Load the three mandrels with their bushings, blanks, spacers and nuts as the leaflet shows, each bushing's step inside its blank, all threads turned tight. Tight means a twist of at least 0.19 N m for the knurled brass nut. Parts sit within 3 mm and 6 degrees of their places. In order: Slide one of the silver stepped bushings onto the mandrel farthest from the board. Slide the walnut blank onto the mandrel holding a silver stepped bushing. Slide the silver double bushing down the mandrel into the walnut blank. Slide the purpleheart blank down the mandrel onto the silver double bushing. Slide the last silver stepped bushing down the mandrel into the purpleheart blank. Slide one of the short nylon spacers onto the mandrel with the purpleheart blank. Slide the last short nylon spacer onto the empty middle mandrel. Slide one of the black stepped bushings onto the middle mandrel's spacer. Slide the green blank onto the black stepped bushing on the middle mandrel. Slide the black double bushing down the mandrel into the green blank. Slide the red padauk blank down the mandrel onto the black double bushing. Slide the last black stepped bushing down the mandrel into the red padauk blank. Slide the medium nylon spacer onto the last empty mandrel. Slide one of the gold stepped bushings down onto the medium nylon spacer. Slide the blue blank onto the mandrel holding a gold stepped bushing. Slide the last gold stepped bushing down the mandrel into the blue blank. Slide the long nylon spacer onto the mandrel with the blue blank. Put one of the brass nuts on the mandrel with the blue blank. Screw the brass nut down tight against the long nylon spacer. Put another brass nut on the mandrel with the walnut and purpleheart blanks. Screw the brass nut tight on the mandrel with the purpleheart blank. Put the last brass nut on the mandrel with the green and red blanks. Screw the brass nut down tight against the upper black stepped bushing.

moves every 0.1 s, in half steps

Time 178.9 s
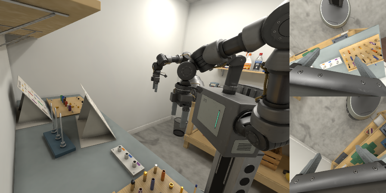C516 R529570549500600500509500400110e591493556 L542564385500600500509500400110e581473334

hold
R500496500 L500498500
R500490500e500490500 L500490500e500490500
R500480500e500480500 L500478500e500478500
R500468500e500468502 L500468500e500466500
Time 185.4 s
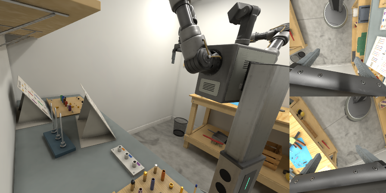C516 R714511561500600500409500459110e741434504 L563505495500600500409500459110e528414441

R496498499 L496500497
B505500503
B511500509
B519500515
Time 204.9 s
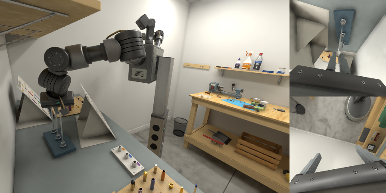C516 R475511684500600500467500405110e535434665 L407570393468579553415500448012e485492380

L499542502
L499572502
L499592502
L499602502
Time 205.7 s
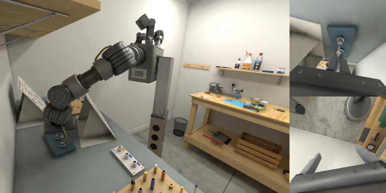C516 R475511684500600500467500405110e535434665 L406602393468578553415500448012e475505380

L501546498
L500522500
hold
hold
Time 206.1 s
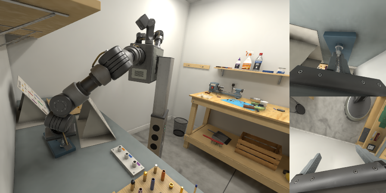C516 R475511684500600500467500405110e535434665 L406608393467579552415500447011e473508380

hold
hold
L500500500500500500511
hold
hold
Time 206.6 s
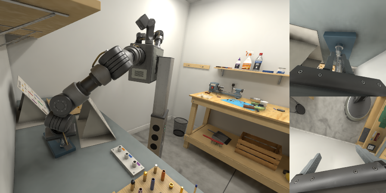C516 R475511684500600500467500405110e535434665 L406608393467579552415500447022e473508380

hold
L506496492
L513490480
L521478468
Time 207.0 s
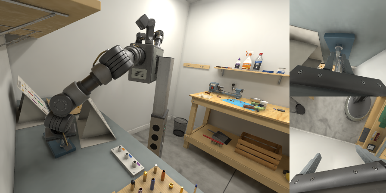C516 R475511684500600500467500405110e535434665 L408607391467579552415500447022e473508380

L522468466
L516448474500500500510
L507422490500498500500
L496400509502496501500
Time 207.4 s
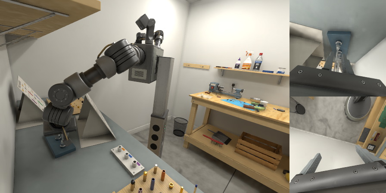C516 R475511684500600500467500405110e535434665 L410595386467579552416499446032e478502379

L485390529502496501500
L474392545502496501500
L465402559501494503500
L455414572503492503500e526498500
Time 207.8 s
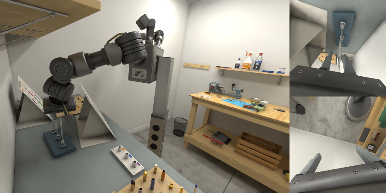C516 R476511684500600500467500405110e535434665 L405575395464578551418499443032e486494380

L451428581503492503500
L446442590503494503500
L443456595503492503500
L439470600503492503500
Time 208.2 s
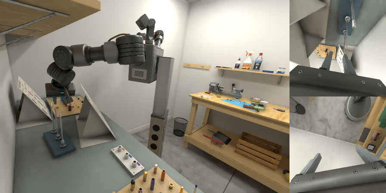C516 R476511684500600500467500405110e535434665 L395564413459577550421498439032e486496379

L438480602503492503500
L437492604501492503500
L437500604500492504500
L440510603501494503500
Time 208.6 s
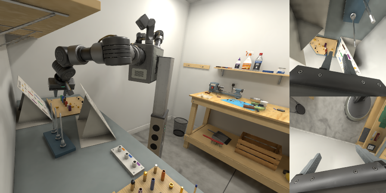C516 R475511684500600500467500405110e535434665 L384563431456576548424497435032e473498379

L440514603501494503500
L440520602501494503500
L441526601
L441530599502496501500
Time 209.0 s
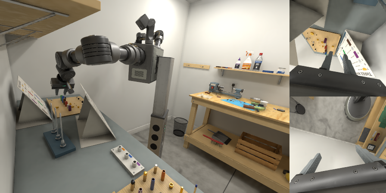C516 R475511684500600500467500405110e535434665 L371567453453575547427496432032e454499382

L441534599
L444536598500498500500
L445540596499498497500
L445540596499500497500e391512564
